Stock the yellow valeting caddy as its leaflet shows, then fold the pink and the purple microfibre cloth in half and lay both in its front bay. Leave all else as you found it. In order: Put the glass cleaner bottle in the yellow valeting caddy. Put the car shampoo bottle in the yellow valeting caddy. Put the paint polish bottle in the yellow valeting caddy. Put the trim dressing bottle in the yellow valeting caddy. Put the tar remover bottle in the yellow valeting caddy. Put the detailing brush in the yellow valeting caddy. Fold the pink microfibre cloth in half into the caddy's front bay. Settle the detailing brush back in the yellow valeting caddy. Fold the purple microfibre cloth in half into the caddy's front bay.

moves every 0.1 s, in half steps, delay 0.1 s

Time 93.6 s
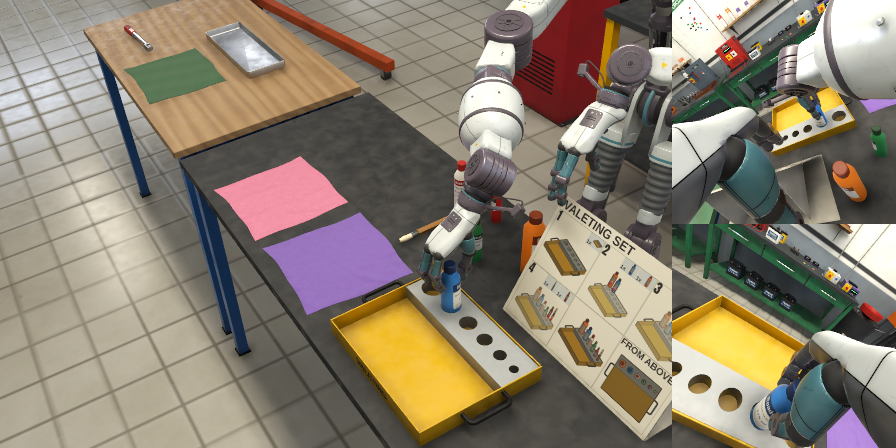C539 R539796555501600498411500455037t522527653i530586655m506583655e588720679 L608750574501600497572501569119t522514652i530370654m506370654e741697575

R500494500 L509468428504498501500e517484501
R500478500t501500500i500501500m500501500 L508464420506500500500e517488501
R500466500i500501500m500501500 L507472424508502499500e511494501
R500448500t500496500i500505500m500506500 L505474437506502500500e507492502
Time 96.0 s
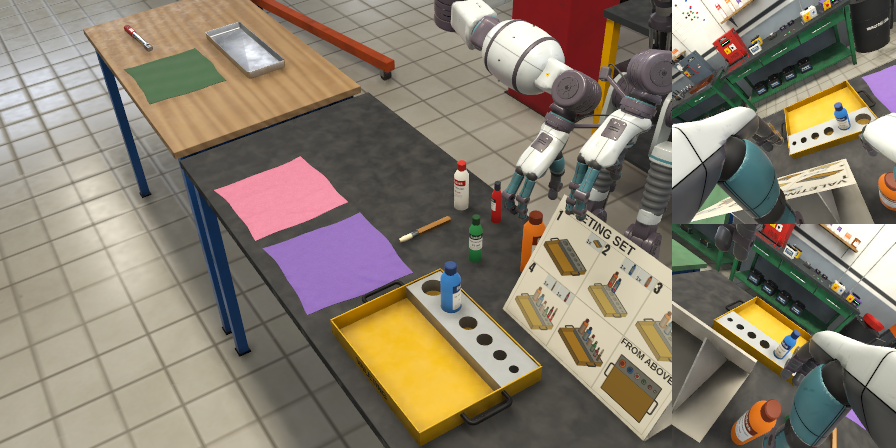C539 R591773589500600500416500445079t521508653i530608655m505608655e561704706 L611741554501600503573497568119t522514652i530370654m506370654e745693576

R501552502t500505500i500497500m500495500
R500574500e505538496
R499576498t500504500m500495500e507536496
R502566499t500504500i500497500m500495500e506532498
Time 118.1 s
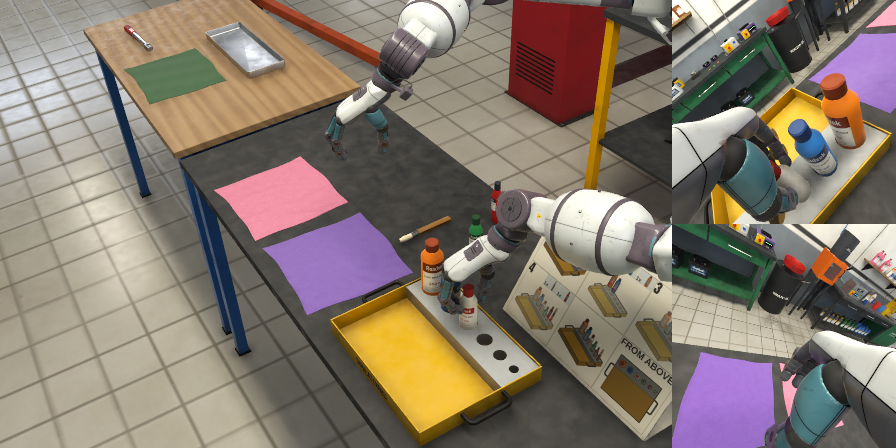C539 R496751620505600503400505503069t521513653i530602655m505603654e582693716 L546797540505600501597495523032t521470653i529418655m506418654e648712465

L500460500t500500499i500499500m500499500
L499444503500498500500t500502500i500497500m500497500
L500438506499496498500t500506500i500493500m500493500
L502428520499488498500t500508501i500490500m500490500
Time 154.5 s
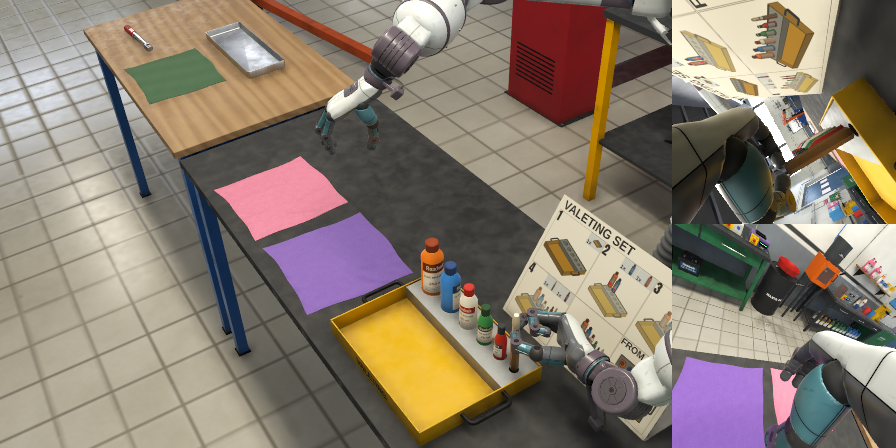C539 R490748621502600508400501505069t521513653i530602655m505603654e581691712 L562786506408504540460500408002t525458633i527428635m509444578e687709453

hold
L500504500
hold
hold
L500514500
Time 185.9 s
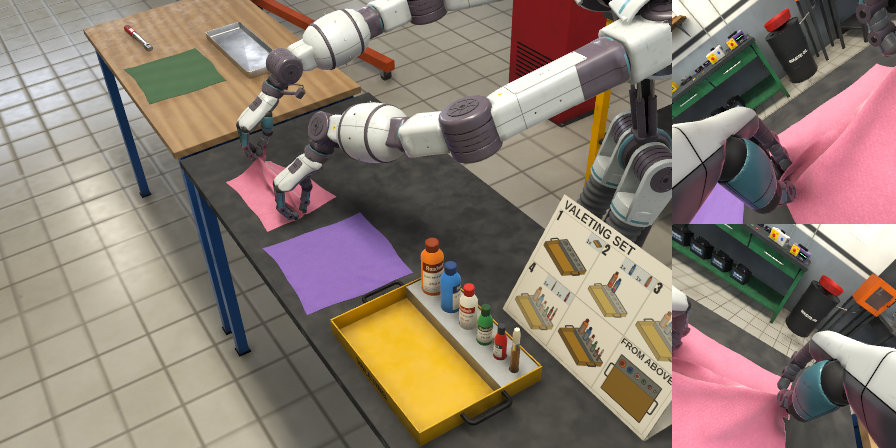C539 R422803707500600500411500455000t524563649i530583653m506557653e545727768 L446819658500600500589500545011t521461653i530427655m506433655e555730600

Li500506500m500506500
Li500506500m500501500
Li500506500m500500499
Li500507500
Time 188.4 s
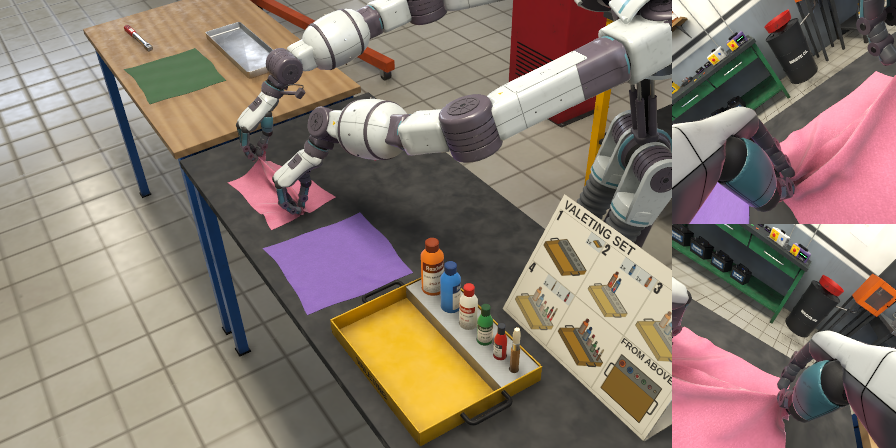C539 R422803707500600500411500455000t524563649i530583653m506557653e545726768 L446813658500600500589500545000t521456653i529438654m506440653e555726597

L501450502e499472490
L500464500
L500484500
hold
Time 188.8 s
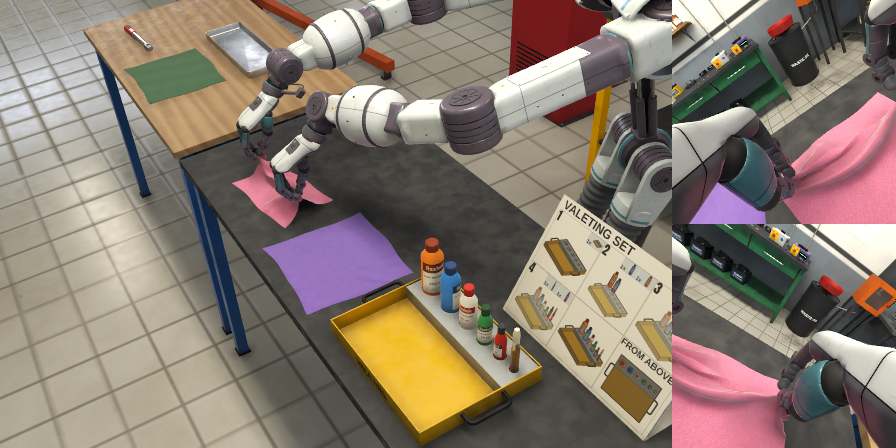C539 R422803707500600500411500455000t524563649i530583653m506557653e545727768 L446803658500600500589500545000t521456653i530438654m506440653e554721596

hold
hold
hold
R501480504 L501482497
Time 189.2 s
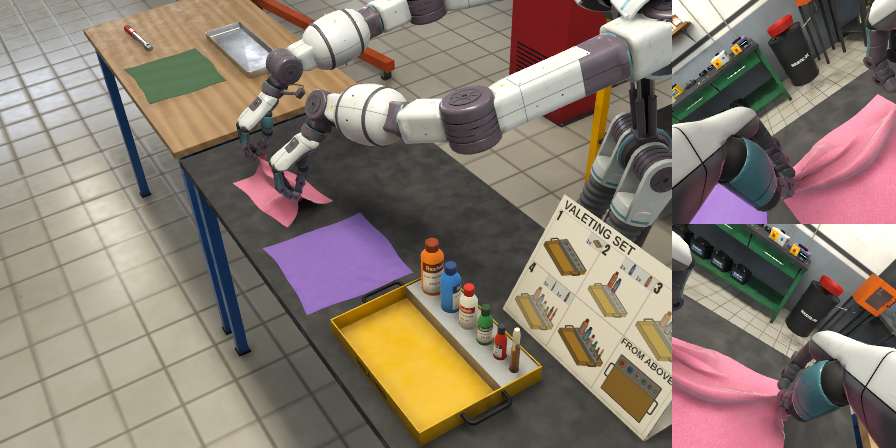C539 R422803707500600500411500455000t524563649i530583653m506557653e545727768 L446803658500600500589500545000t521456653i530438654m506440653e554721596

R500458506e499472515 L500460494
R499430504e498458520 L498432494
R503420501500502500500e498456520 L499418496500502500500
R506418494499508498500e496454520 L490416488500510500500
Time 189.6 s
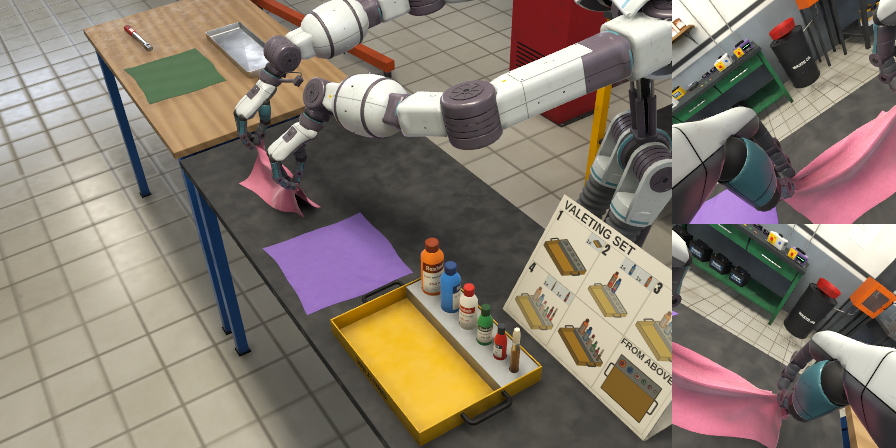C539 R422790708499600500411499455000t524563649i530583653m506557653e545719772 L446790657500600500589500545000t521456653i530438654m506440653e555715593

R505418490499518498500 L476418476500518500500
R502428480502524499500 L459430463500524500500
R498440473502526499500 L451440459500526500500e504470486
R491452473500520500500 L457452463502520499500e502474493
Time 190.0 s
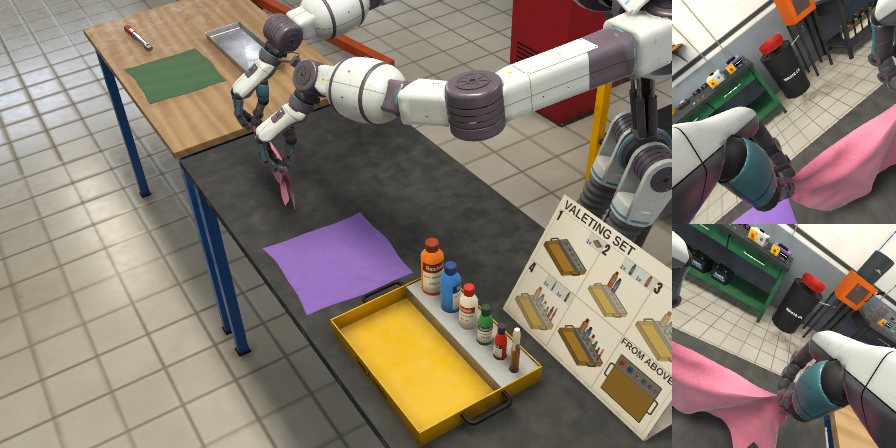C539 R423774704500600500404500470000t524563649i530583653m506557653e544709773 L438774651500600499596500530000t521456653i530438654m506440653e555707588

R490466480500512500500 L469466474502512499500e499484498
R493486492 L484486488
hold
hold
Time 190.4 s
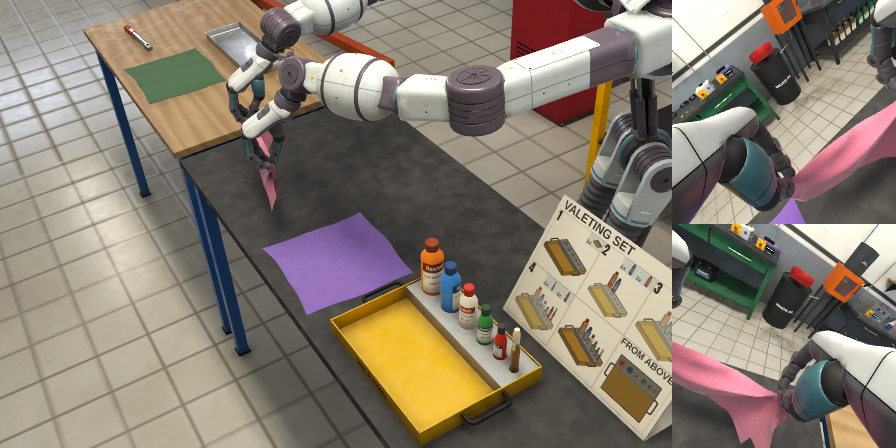C539 R421770701500600500403500476000t524563649i530583653m506557653e543706770 L434769647501600500597499524000t521456653i530438654m506440653e555705588

hold
hold
hold
R501500497 L499502498
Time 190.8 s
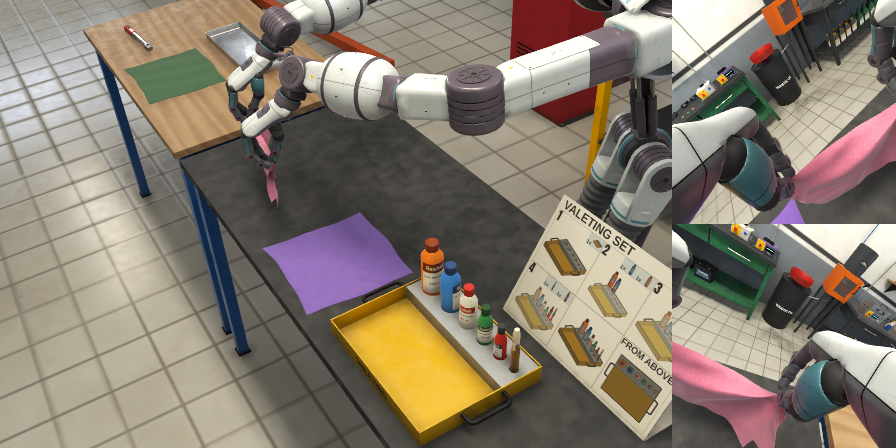C539 R421769701500600500403500475000t524563649i530583653m506557653e543706770 L434769647500600500597500524000t521456653i530438654m506440653e555705588

R502502499
hold
hold
hold
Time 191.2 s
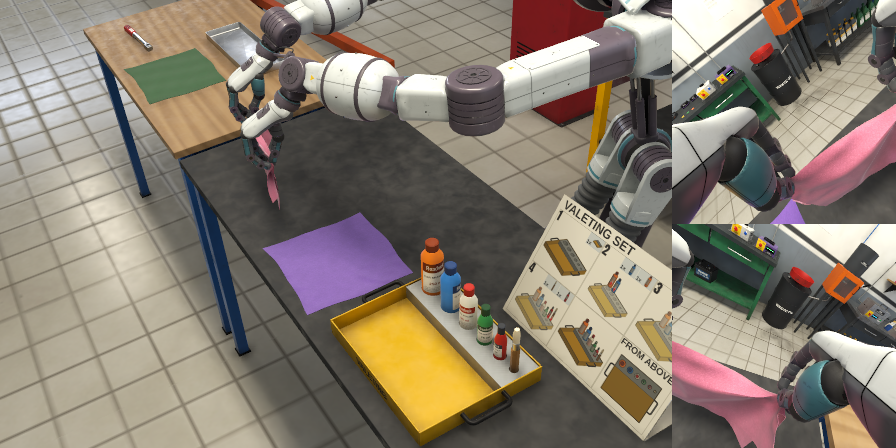C539 R421769702500600500403500475000t524563649i530583653m506557653e543706771 L434769647500600500597500524000t521456653i530438654m506440653e555705588

hold
B500501502
B499503510
L501500497 B498507523
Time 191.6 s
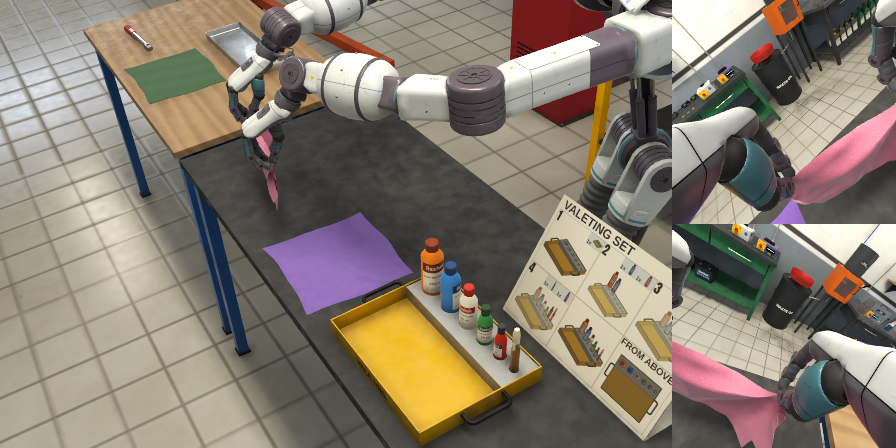C539 R421770697500600500404500474000t524563649i530583653m506557653e542706769 L435769643500600500596500526000t521456653i530438654m506440653e557705587

B497512538
B496517550
B495521561
B494523568
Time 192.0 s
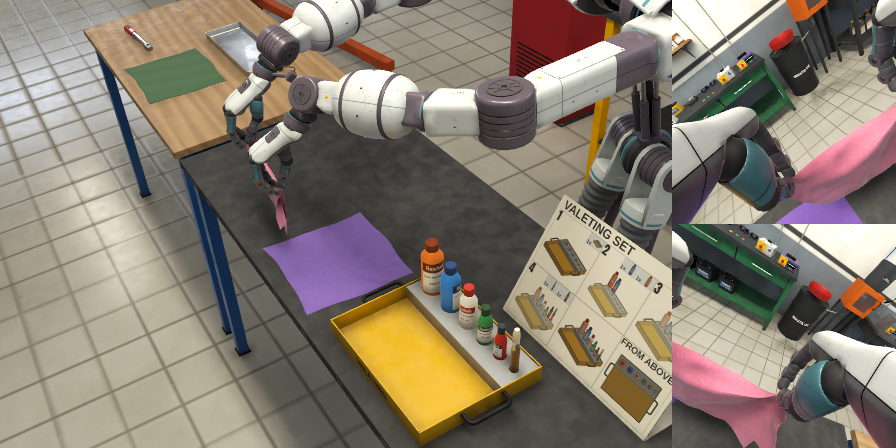C539 R425770657500600500408500461000t524563649i530583653m506557653e534706744 L446769605500600500592500539000t521456653i530438654m506440653e575705565

B494524572
B494523572
B494522570
B494521565
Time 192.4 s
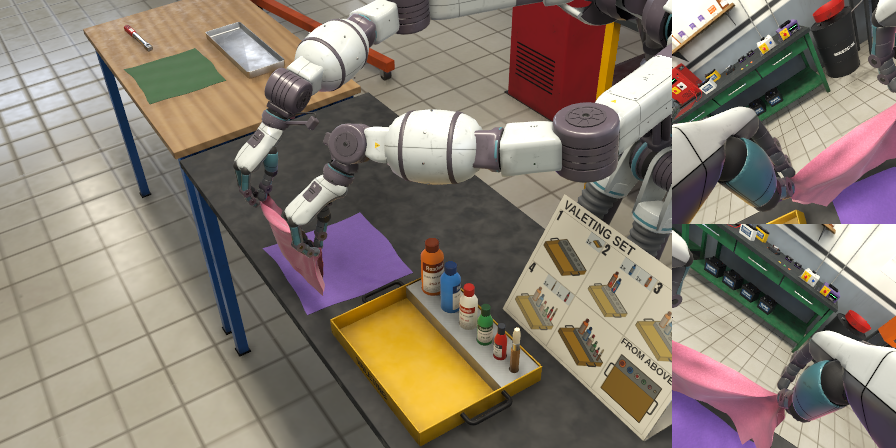C539 R444769588500600500420500440000t524563649i530583653m506557653e529706704 L477769543500600500580500560000t521456653i530438654m506440653e607705538

B495519556
B496515545
B498510533
B499506519
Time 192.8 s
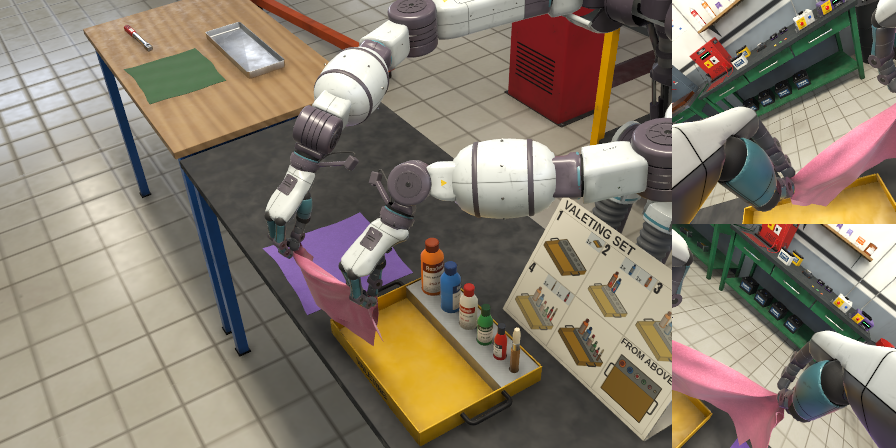C539 R461769555499600501428500430000t524563649i530583653m506557653e531706677 L499769514500600501572500570000t521456653i530438654m506440653e632705525

hold
hold
hold
hold
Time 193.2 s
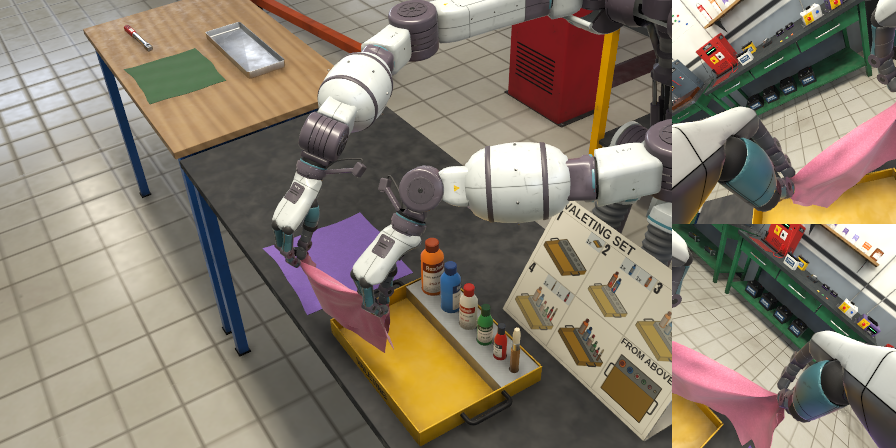C539 R460770556500600500428500430000t524563649i530583653m506557653e531706676 L499769515500600500572500570000t521456653i530438654m506440653e633705524

hold
hold
hold
hold
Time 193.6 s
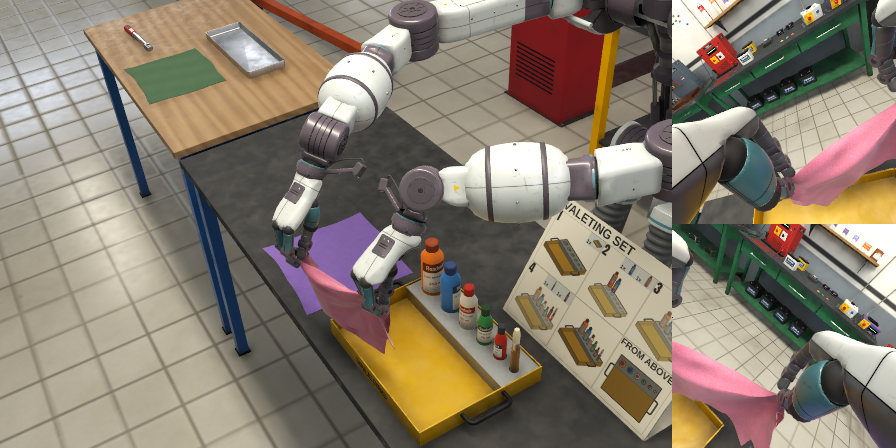C539 R461769555500600500429500430000t524563649i530583653m506557653e531706676 L499769514500600500572500570000t521456653i530438654m506440653e634705524

hold
hold
hold
hold
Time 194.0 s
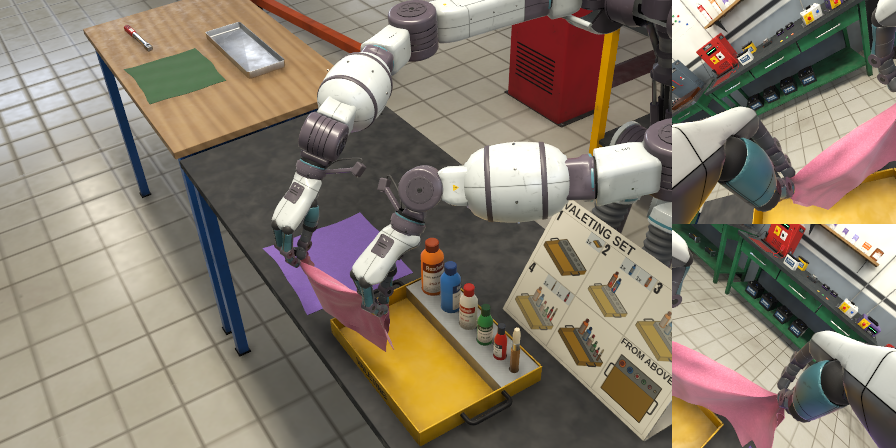C539 R461769555500600500428500430000t524563649i530583653m506557653e531706676 L499769514500600500572500570000t521456653i530438654m506440653e633705524

R500494487500502500500 L491496480500502500500
R499492471500506500500 L480494458500506500500
R503498449500514500500 L476500430500514500500
R510512432500520500500 L477512409501520502500
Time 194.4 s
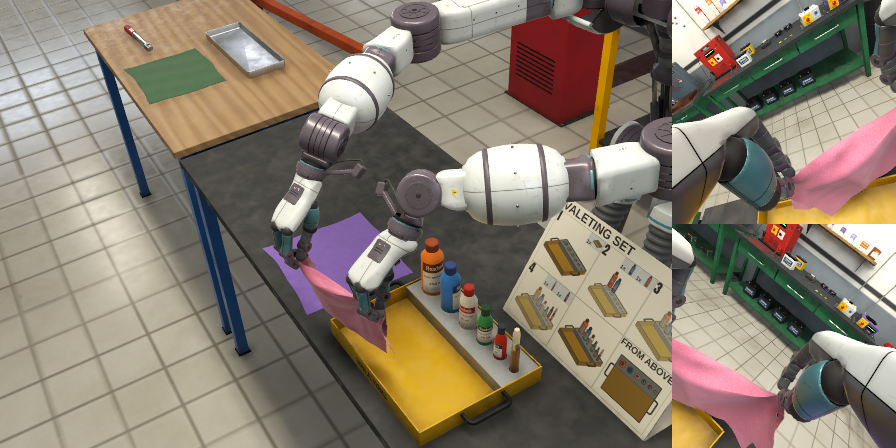C539 R461769547500600499424500436000t524563649i530583653m506557653e534706668 L495769504501600500577499564000t521456653i530438654m506440653e631706526

R522528424500524500500 L484530398501524502500
R531540425501526502500 L492542397499524503500
R534548430501522502500e546516414 L502548409499520503500
R536548440501516502500e545516425 L512548427499516503500
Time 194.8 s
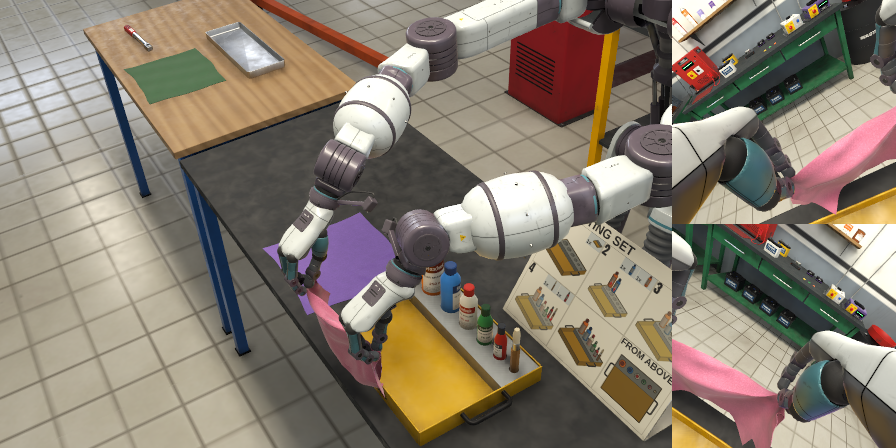C539 R467776533501600500415501448000t524563649i530583653m506557653e543709649 L494776485501600501585499552000t521456653i530438654m506440653e626713531

R534538468 L518538458
R534530495501504502500 L528530489498504501500
R539522517 L540522513e560504451
R550522524 L548522527
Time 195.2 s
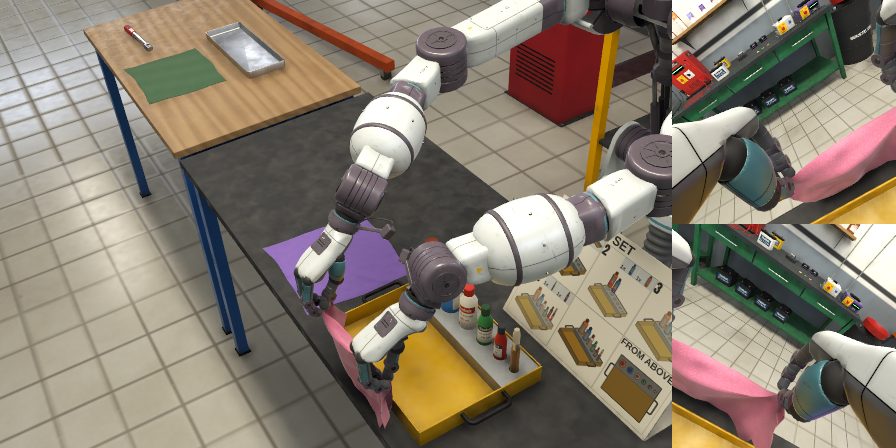C539 R475783530500600500412500452000t524563649i530583653m506557653e543711649 L500783481500600500588500548000t521456653i530438654m506440653e632716527

R553530529501500497500 L553530529501500497500
R553534527504500492500 L553534527505500494500
R548536525505500490500e486506530 L548536525506500492500
R545540523506500487500e490506522 L545538523508500491500
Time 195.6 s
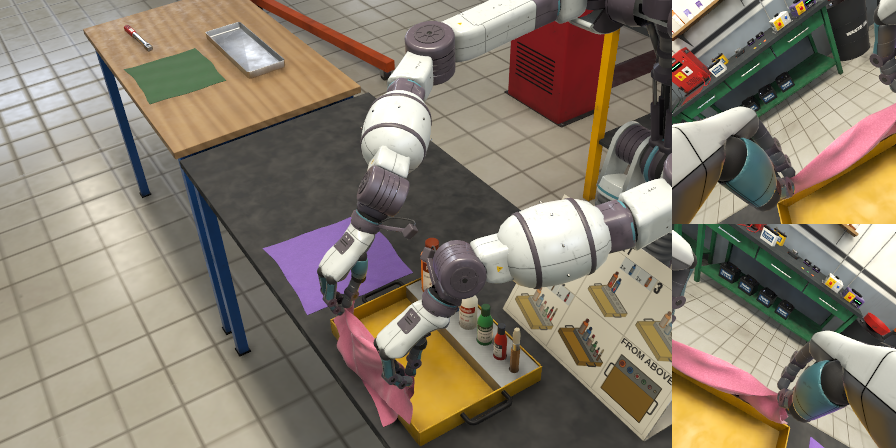C539 R487791537504600502412504452000t524563649i530583653m506557653e538713659 L512791487504600502588496548000t521455653i530438654m506440653e644718519

R546542525506500487500e493512519 L546538525507500489500
R546542525505500490500e494516521 L546538525505500490500
R543538524504500492500 L545538523506500492500
R543542524505498490500 L545546523506500492500
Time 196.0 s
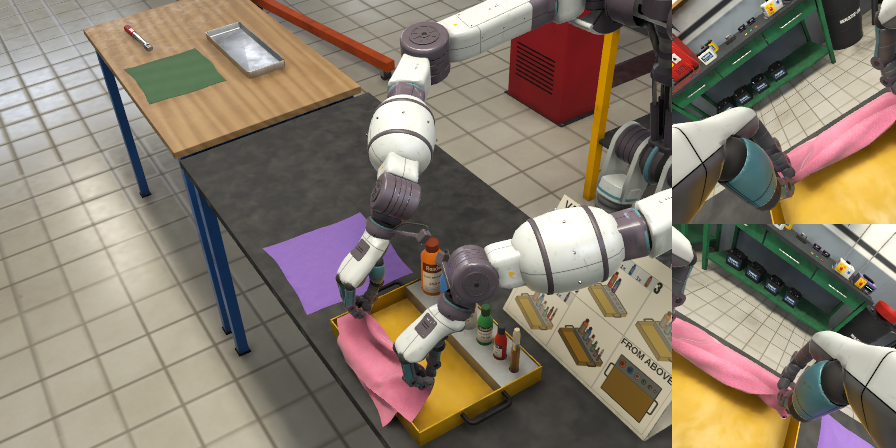C539 R497800543510599505413511452000t524563649i530583653m506557653e537716663 L523800493510599506587488548000t521455653i530438654m506440653e651721515

R541548523505500490500 L543548522504500492500e522510491
R538548521504500492500 L538546521504500492500e520508491
R538548519505500494500 L536548520504500492500e519514494
R536552520504500492500 L538554519504500492500e518520496
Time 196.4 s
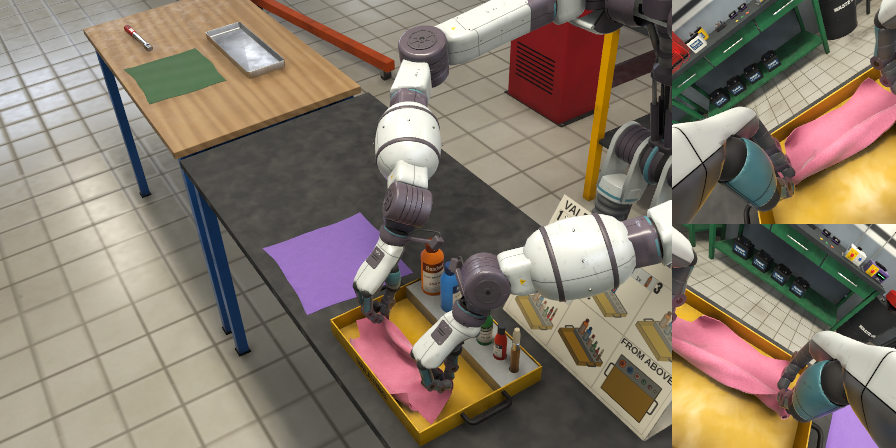C539 R506811548516598509414518453000t524563649i530583653m506557653e536721667 L531811498516598508586482548000t521455653i530438654m506440653e656724513

R532546515502500493500 L531544517505500494500e514516498
R523536514503500495500 L523532512503500495500
R515524508 L516524510503500497500
hold
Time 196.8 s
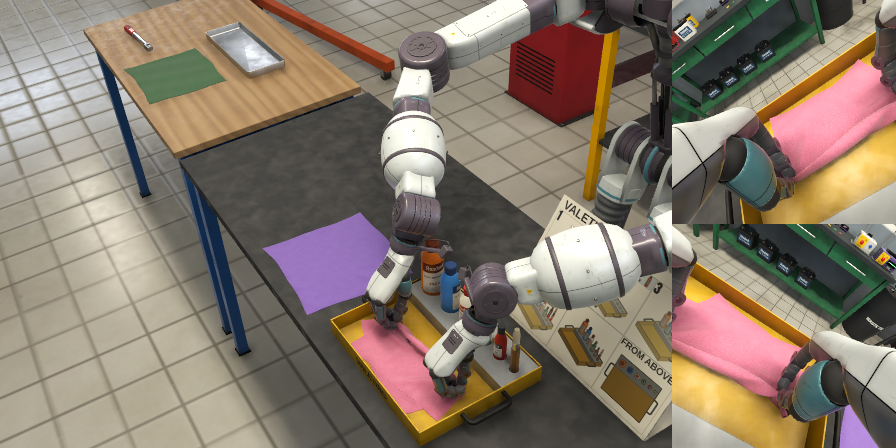C539 R510817550518598510414521453000t524564649i530583653m506557653e536725668 L536818500518598510586479547000t521455653i530438654m506440653e659727513

hold
hold
hold
hold
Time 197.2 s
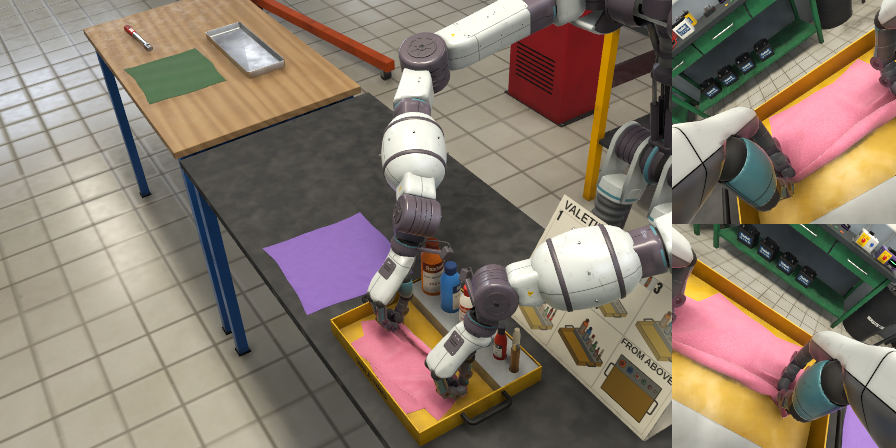C539 R510817550519598510414521453000t524564649i530583653m506557653e536725668 L536817500518598510586479547000t521455653i530438654m506440653e659727513

R498498501
L498498501
hold
hold
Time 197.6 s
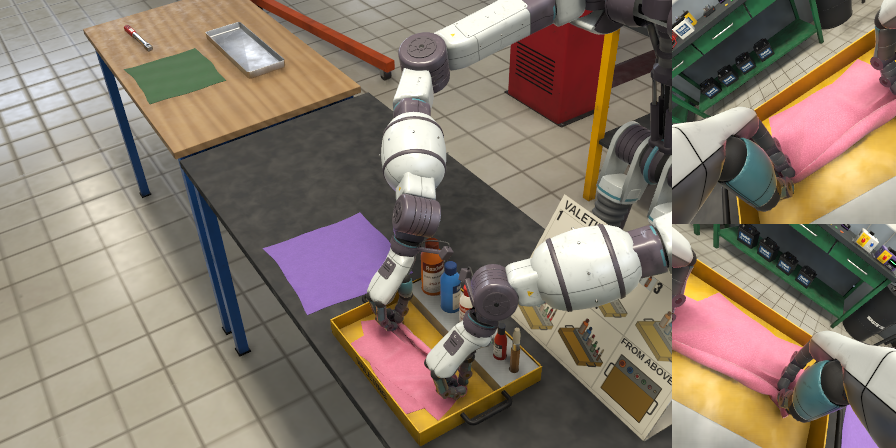C539 R510817550519598510414521453000t524564649i530583653m506557653e536725668 L536817500518598510586479547000t521455653i530438654m506440653e659727513

hold
R508500504 L508500504
R515500508 L515500508
R518500511 L519500508
R516500510 L517498507
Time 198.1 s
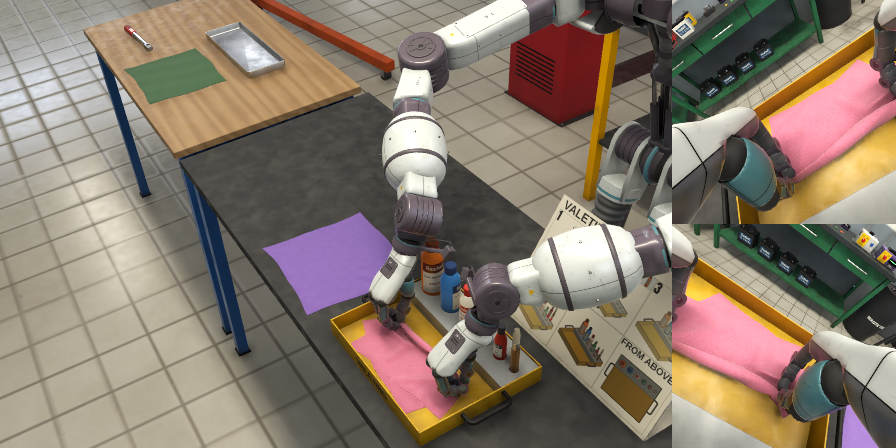C539 R512817551518598510414521453000t524564649i530583653m506557653e536725670 L538817501518598510586479547000t521455653i530438654m506440653e662727512

R510500505 L510500505
R503500501
hold
hold
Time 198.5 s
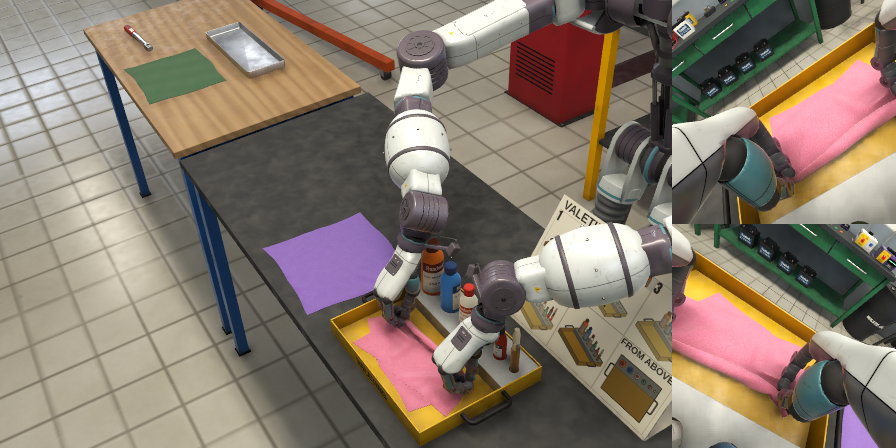C539 R514817552518598510414521453000t524564649i530583653m506557653e535725671 L539817502518598510586479547000t521455653i530438654m506440653e663727512

Rt499500500m501500500 Lt502488497m500501499
Rt498482506i500511503m499517505 Lt500504502i500490503m500484504
Rt498452508i500528504m499549507 Lt500531504i501461505m499461506
Rt498429503i500541500m499563503 Lt501553500i500442501m500439502
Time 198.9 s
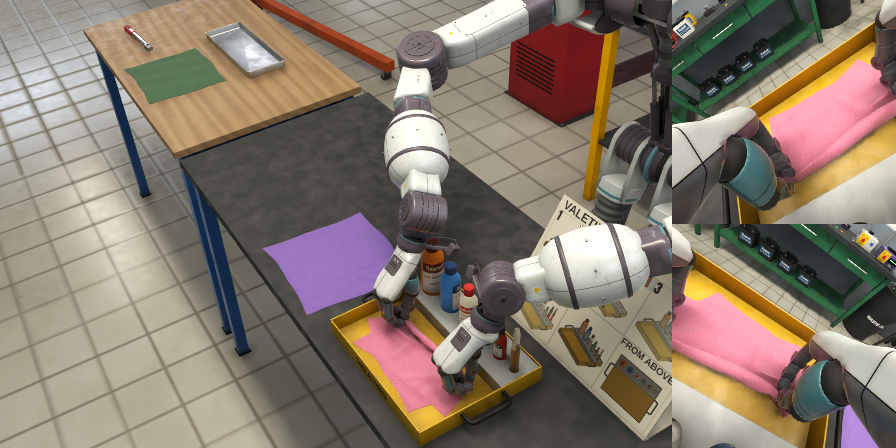C539 R514817552518598510414521453018t522546654i530595657m506575658e535725671 L539817502518598510586479547015t521462655i530427657m505426657e663727512

Rm500555497 Lt501548498i500441495m501447498
Rt500461495m501533494 Lt501537495i499454490m502459495
Rt500464493i500508498m501521494 Lt500535494i499467489m501464493
Rt500465492m501515496 Lt501533491i500476490m501470493
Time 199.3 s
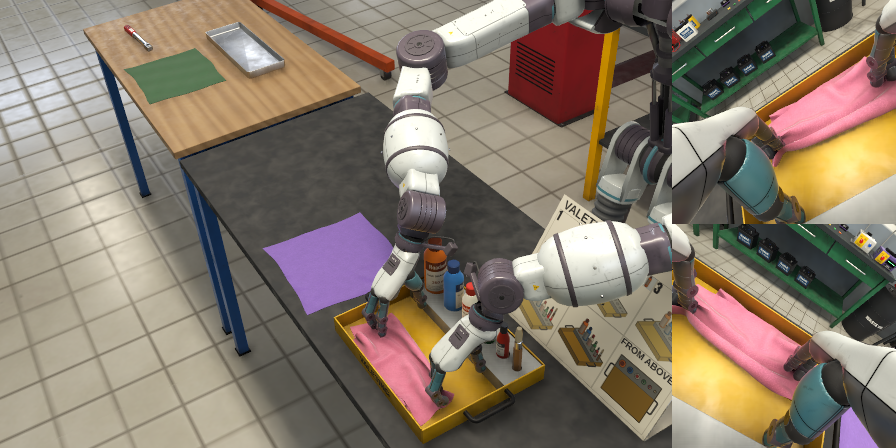C539 R512817552518598510414520453100t522507656i530627654m506629654e536724670 L538815502516598509586481548103t522494656i529368653m507374653e663726511

Rt499463489m500510497 Lt500536489i500487494m500477494
Rt499467488m500507499 Lt501533488i501503501m500487497
Rt499472488m500504500 Lt500529488i501510504m499495501
Rt500485493m500501501 Lt500524489i501510504m499502503
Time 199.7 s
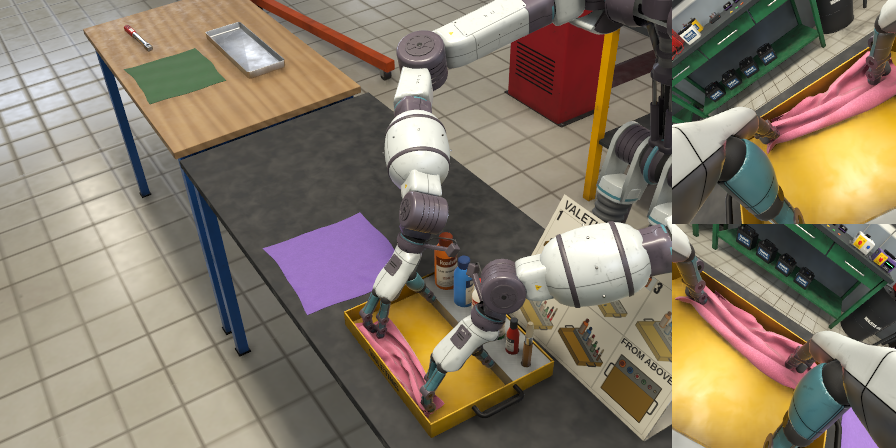C539 R514817552517598510414519453119t521471645i530630653m506638651e535725671 L538816502515599508586483548119t523513652i530365652m507353648e664726511

Rt500510505m500498502 Lt499523490i500505502m499506505
Rt500517508m500496502 Lt501521491i500502501m499508505
Rt500516507m500496503 L508512504504502492500t500518492m500510505
Rm500495502 Lt499516492i500499499m500511504
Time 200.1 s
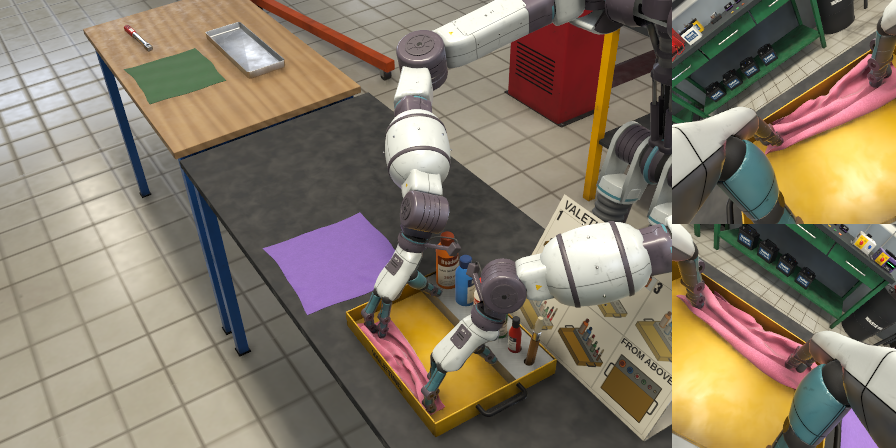C539 R514817552517598509414520453119t521482650i530630653m506636653e535724671 L539815502515599508586483548119t523531645i530372654m505356651e664726511

R500502500m500495502 L505512503t498490504m501515504
R497494497m499494501e497488499 L500502500t499482508m500516504
R492482496m499495501e497482497 L497492499t500482508i500498500m500515504
R492472496 L495480497m500511502
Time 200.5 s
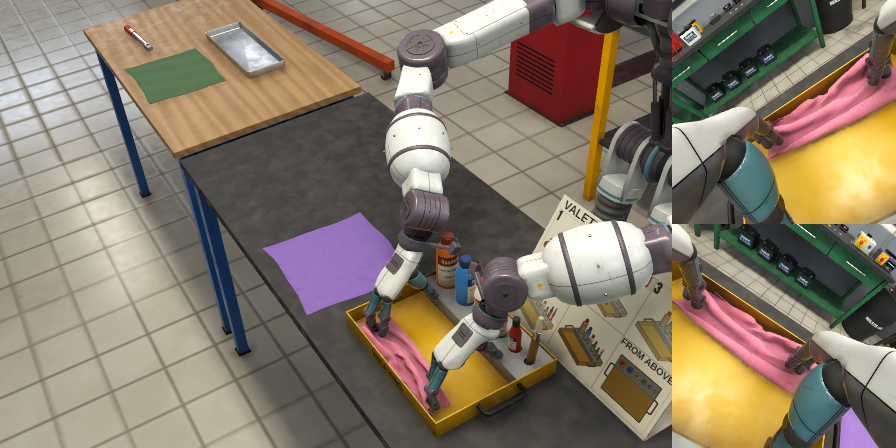C539 R514816552518598510414520453119t522486652i530630653m506631655e535723671 L539815502516598508586482547119t521521649i530371653m506369655e664726511

R492468496m501500500 L493472498
R491472497m500501499 L489472499m500497499
R486480496 L487478498t500499500m500494498
R482488495494494495500 L484484495506506500500
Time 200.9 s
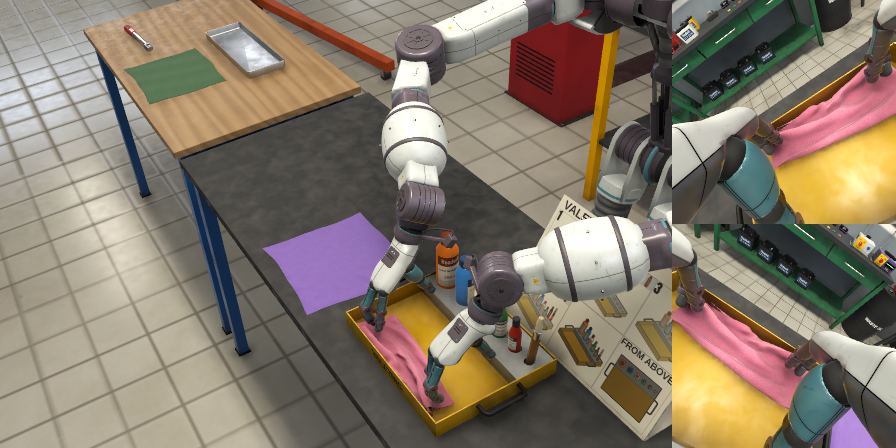C539 R511808551518598510414521453119t522486652i530630653m506630654e535720670 L537808501518598510586480547119t522514652i530370653m506373655e661723511

R477494495491488490500 L479490494513512502500m500497499
R465502494485482486500 L469494495520516504500
R458504492482480483500 L463494495525520505500
R460506494482484485500 L467498494520516504500
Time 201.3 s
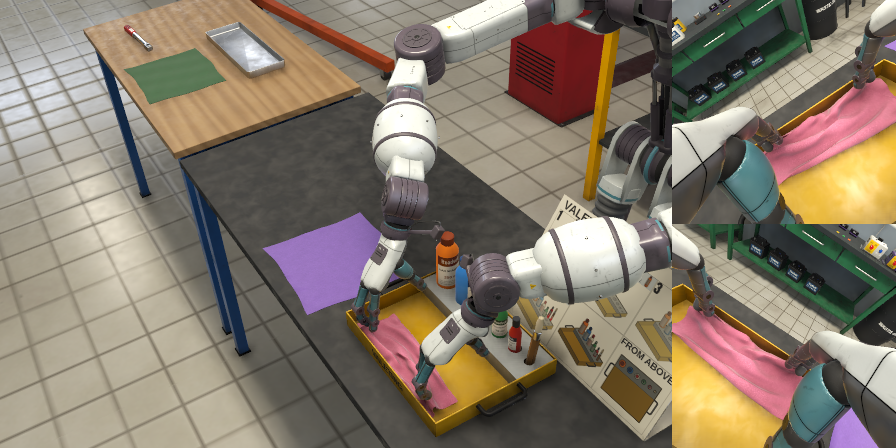C539 R506807549525597504422523442119t522486652i530630653m505630654e534723674 L531806501517597519591477536119t522514652i530370653m506370654e656726514

R473506494488488489500 L476502497514512504500e470510518
R484508495m501509500 L484504497m500494499
R489508493497498499500i500506498m501513499 L491506497503502501500m501492499
Rm501515499 L494506495m501490499
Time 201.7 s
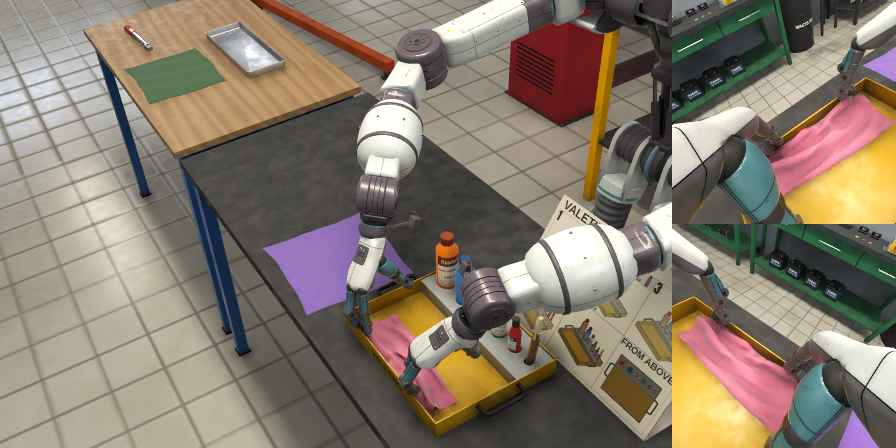C539 R502807549531595500428524435117t522486652i530626655m506620655e535726674 L528805501517595526593476527119t522514652i530370653m505377655e652727517

Rm501518498 Lm501488498
Ri500499500m501521497 Lm500486498
Rm501523496 Lm500485498
Rm500524496 Lm500484498
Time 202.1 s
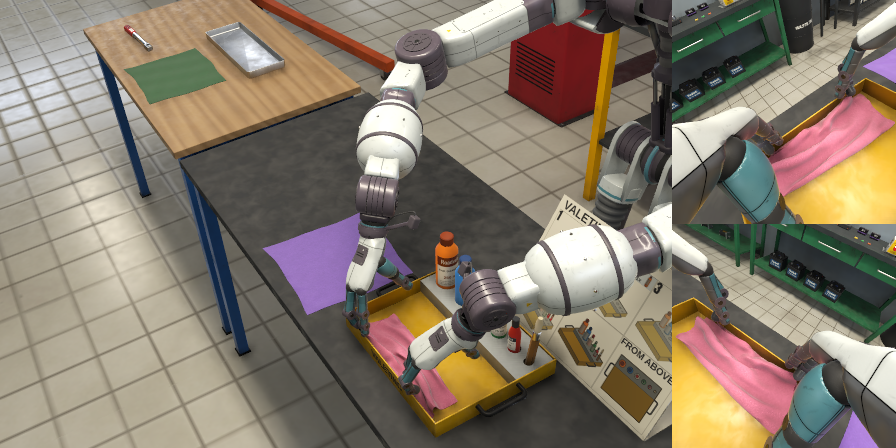C539 R502807549531595500427524436119t522486652i530630653m506621656e535726674 L528805501516595526593476527119t522514652i530370653m506376655e652727517

Rm500524495 Lm500484497
Rm499523495
Rm499522494 Lm499486497
hold
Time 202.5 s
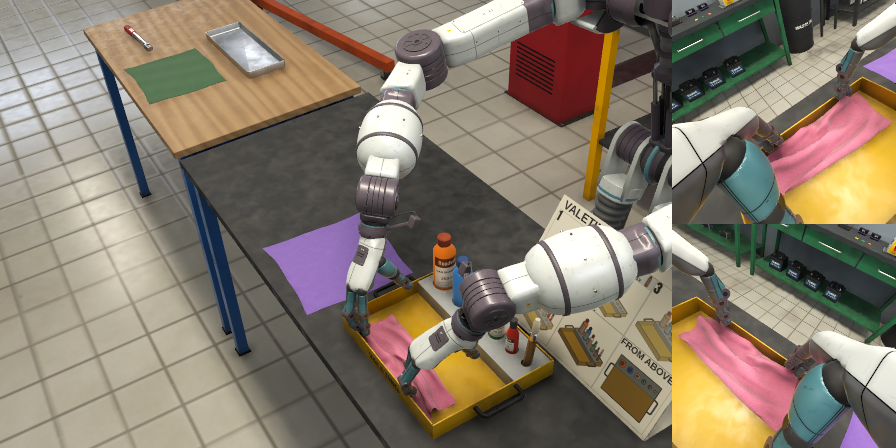C539 R502807548531595499427523435119t522486652i530629653m507634654e535726674 L527805501516595526594477527119t522514652i530370653m506365654e652727517

Rm498513496 Lm499494498
Lm500495498
Rm498511497 Lm500496499
Lm500497499
